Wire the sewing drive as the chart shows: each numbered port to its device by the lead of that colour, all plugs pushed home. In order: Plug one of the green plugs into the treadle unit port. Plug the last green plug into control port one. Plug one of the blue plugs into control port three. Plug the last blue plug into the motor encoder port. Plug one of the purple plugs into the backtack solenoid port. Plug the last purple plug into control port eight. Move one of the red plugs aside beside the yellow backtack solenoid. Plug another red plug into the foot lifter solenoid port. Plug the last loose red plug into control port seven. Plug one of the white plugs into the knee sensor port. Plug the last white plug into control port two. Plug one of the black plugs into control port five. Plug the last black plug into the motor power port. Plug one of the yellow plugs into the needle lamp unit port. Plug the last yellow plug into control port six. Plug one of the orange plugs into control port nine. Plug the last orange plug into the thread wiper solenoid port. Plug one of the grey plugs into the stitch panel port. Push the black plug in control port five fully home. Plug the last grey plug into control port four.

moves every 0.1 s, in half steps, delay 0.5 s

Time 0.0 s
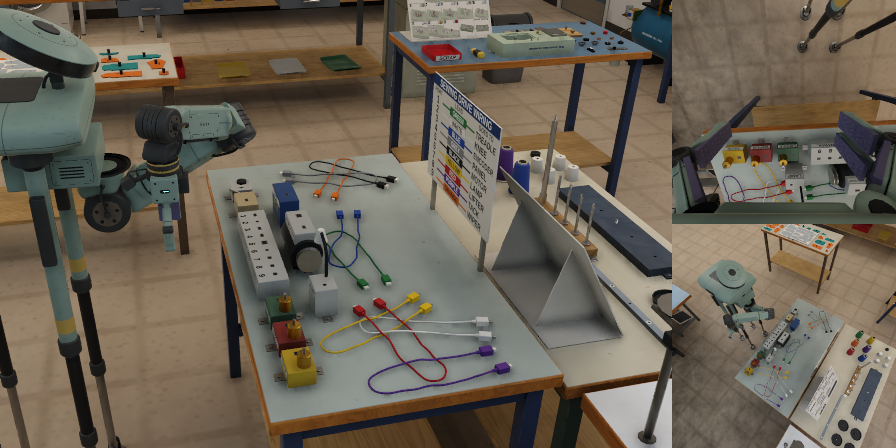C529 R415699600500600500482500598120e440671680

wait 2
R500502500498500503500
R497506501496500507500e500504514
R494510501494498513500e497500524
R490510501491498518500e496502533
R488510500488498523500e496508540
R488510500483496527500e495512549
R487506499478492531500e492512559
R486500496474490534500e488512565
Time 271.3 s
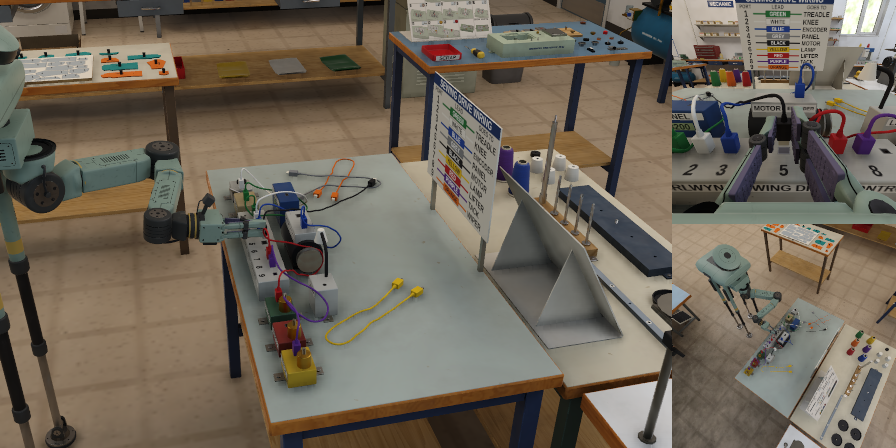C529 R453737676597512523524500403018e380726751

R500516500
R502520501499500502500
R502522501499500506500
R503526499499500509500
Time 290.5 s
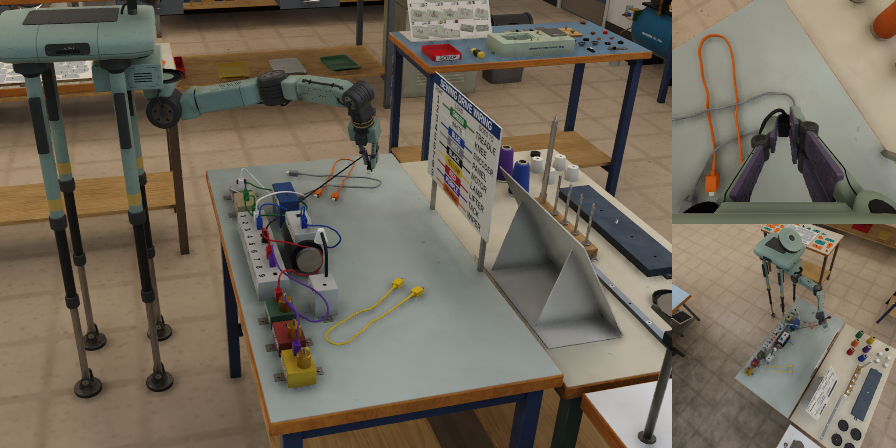C529 R530739784518593533589498455014e456698828

R482490465488546509500e499488532
R474486451479532503500
R467486439477530502500
R466486434477530500500
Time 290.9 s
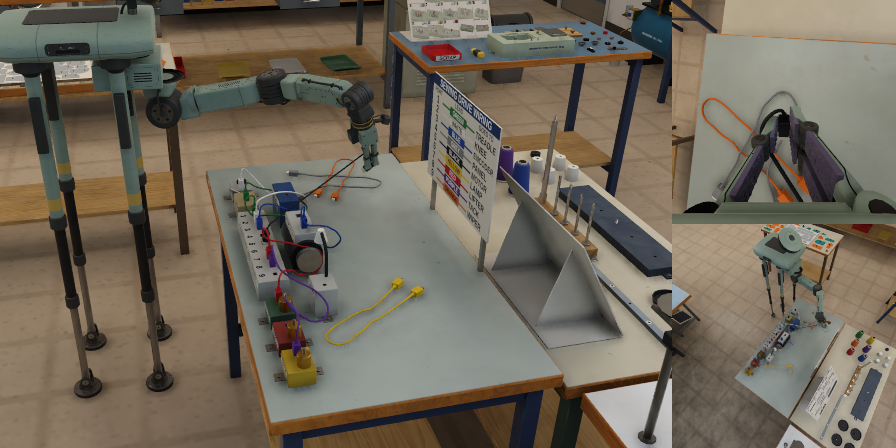C529 R529738783518593532532526409014e456697827

R466486437478528498500
R466486437478528498500
R466484437478528498500
R467484439477528495500e502506520
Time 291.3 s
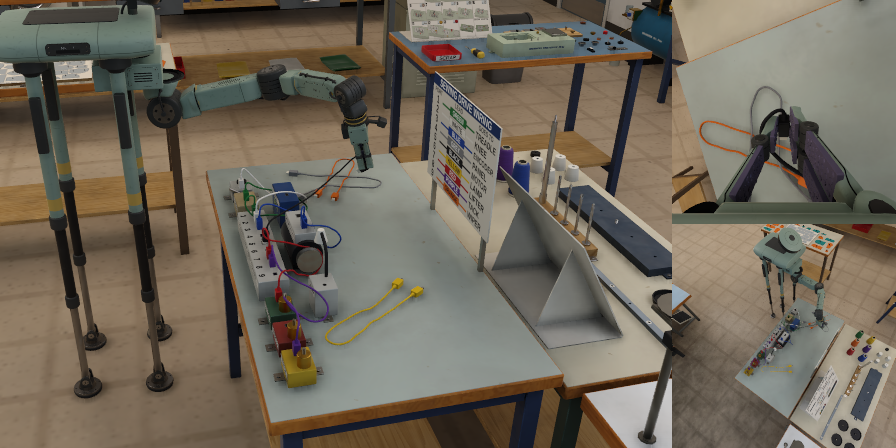C529 R525736775521596518497519402014e456695833

R467486439478530493500
R467486439478530493500
R468486438479528492500
R468484438477528491500
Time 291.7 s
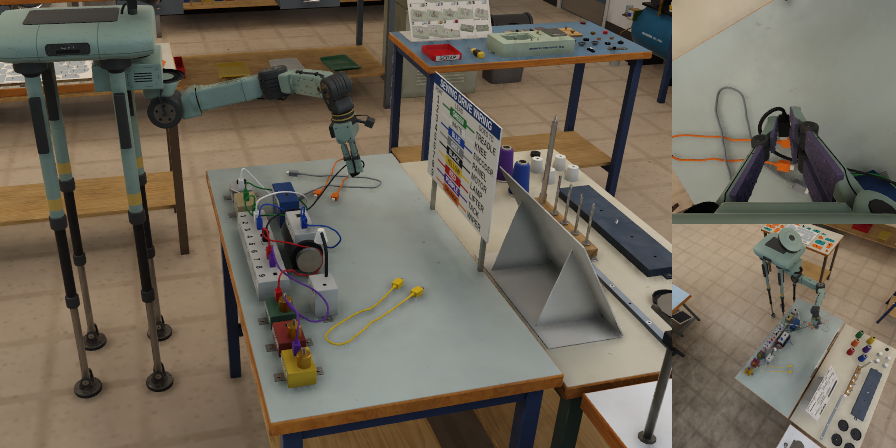C529 R517733761524597497475503403014e456696837

R467484439479528489500
R467484439480528487500e502516508
R467486439480526487500
R467484439478526486500
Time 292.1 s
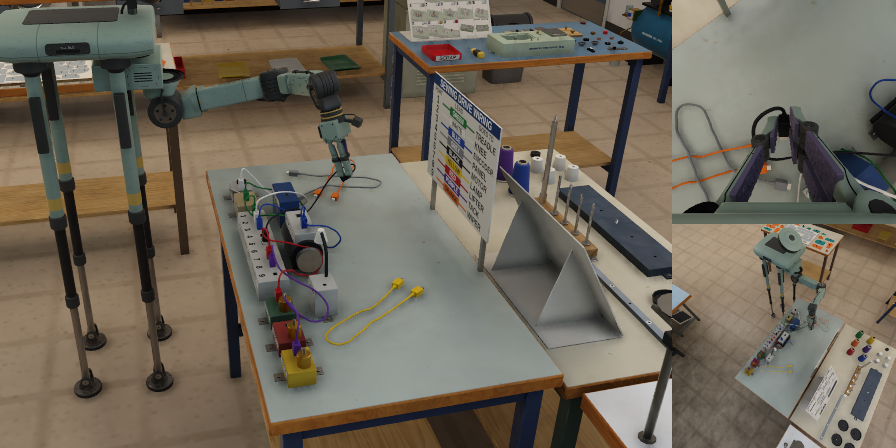C529 R510730748526594476454490412014e457699840

R467484439479526485500
R468484438479526485500
R468484438480524483500
R467484439478522482500e502524497
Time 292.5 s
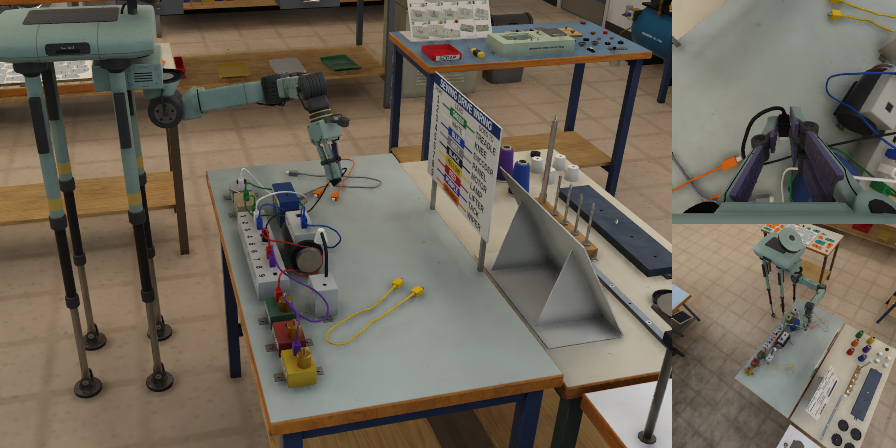C529 R502726735527586457436482425014e457703842

R467484439477522481500e503524492
R467484439478522479500e502526489
R466484441478522479500
R467484439479520477500
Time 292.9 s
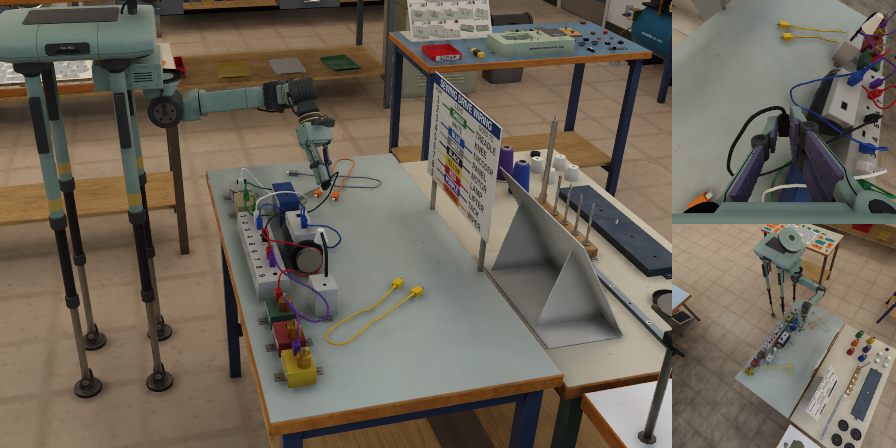C529 R495723721526575439421480442014e458708841

R467486439479518477500
R468502442479518477500
R472518450480514478500
R482526468487508487500
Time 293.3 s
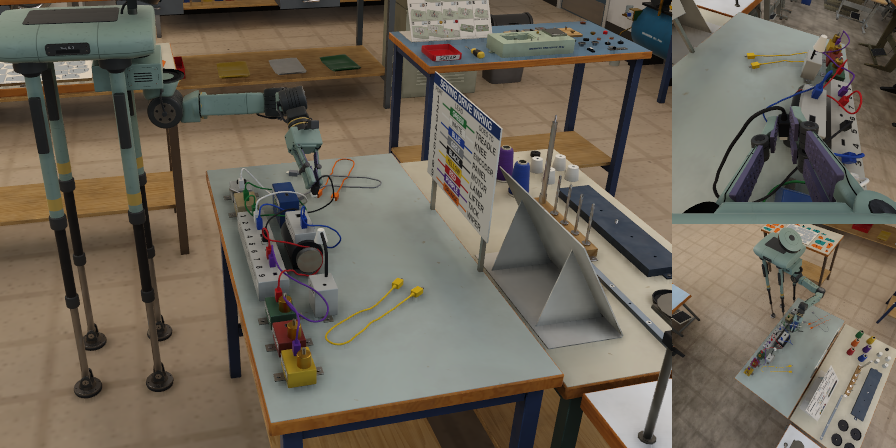C529 R488719708524560424410484459014e459713839

R491526488
R498516499498502499500
hold
R500500500
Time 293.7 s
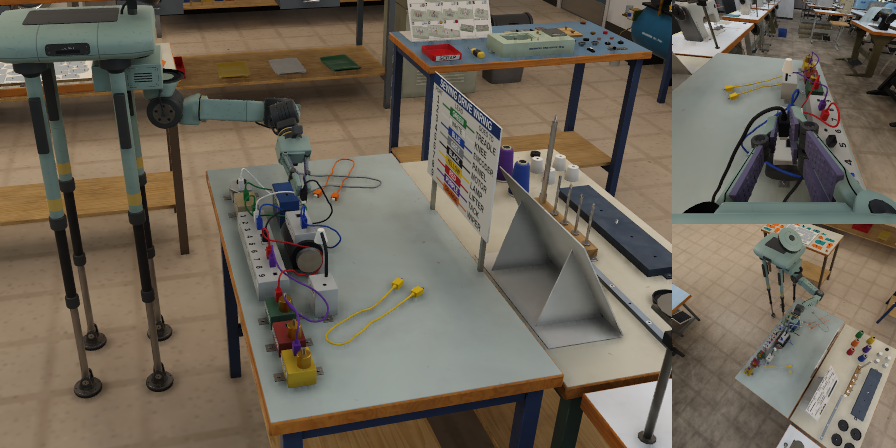C529 R480718695522544413404495473014e459720834

hold
hold
hold
hold
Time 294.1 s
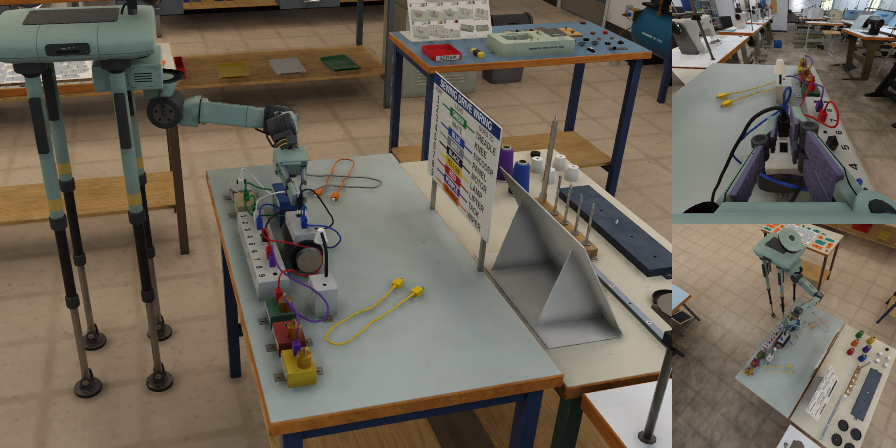C529 R479722693521539410403498476014e458726833

hold
R497502508500502500500
R495504516501504498500
R496510514
R498514503
R498516499
R500514500
R500510500
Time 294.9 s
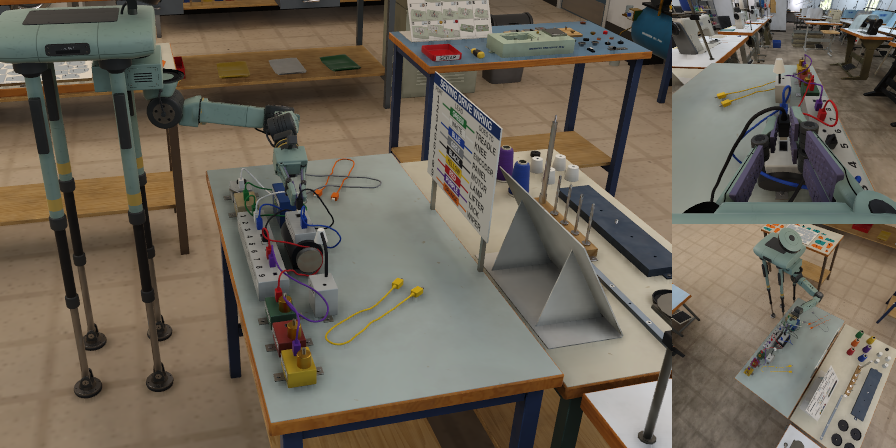C529 R478723694520539410403498477014e458726834

R500510500
R500512500
R500516500
R500520500502500501500
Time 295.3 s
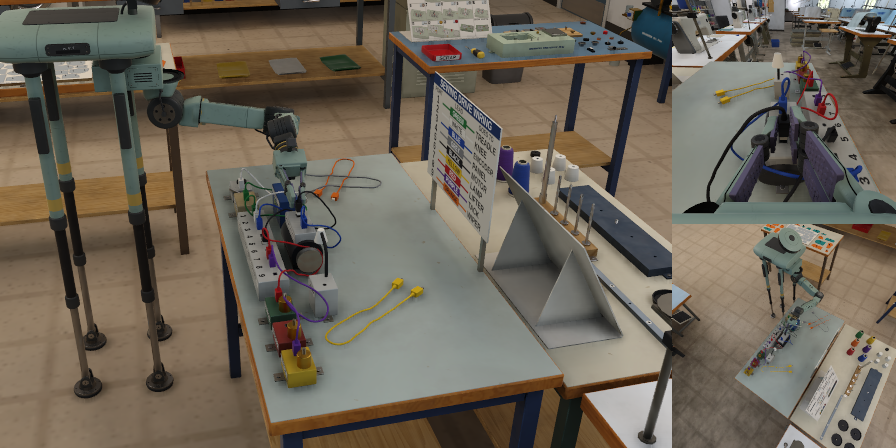C529 R478725695520539410402498478014e458728836

R501526498505500503500
R501530498508500503500
R501532498510500504500
R500526500
